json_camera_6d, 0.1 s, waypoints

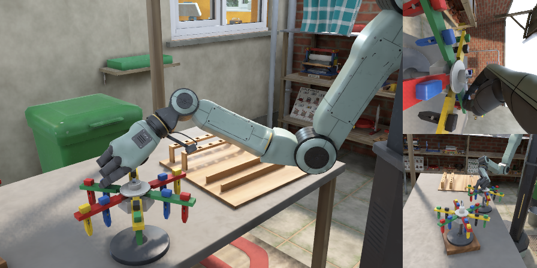R -229 112 887, -70 60 39, -29 27 -92, 3, tips 21 40 149, 22 69 150, 8 54 75, -14 52 67. Base. Camera 582, -2 -94 -34
{"arm": {"position": [-0.229, 0.112, 0.887], "rotation": [0.652, 0.758, 0.014, -0.289, 0.265, -0.920], "gripper": 0.003, "thumb": [0.021, 0.040, 0.149], "index": [0.022, 0.069, 0.150], "middle": [0.008, 0.054, 0.075], "ring": [-0.014, 0.052, 0.067]}, "base": [0.000, 0.000, 0.000]}

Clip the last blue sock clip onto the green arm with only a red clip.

{"arm": {"position": [-0.229, 0.114, 0.887], "rotation": [0.652, 0.758, 0.014, -0.289, 0.266, -0.920], "gripper": 0.001, "thumb": [0.021, 0.040, 0.148], "index": [0.022, 0.068, 0.150], "middle": [0.008, 0.054, 0.076], "ring": [-0.013, 0.051, 0.068]}, "base": [0.000, 0.000, 0.000]}
